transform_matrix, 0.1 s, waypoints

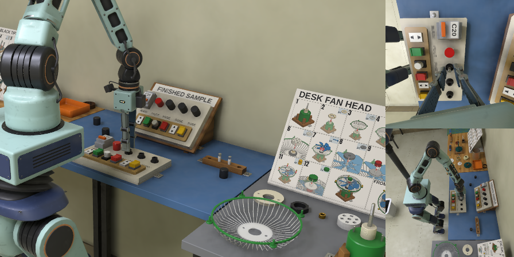R 413 10 56, 0 0 -100, 97 26 0, 24. Base. Camera -805 -987 704, 79 50 -35, 54 -84 5
matrix: -0.256 0.967 0.000 0.413 0.967 0.256 0.000 0.010 0.000 0.000 -1.000 0.056; gripper: 0.024
base: 0.000 0.000 0.000

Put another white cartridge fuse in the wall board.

matrix: -0.264 0.965 0.000 0.413 0.965 0.264 -0.002 0.010 -0.002 -0.001 -1.000 0.070
base: 0.000 0.000 0.001
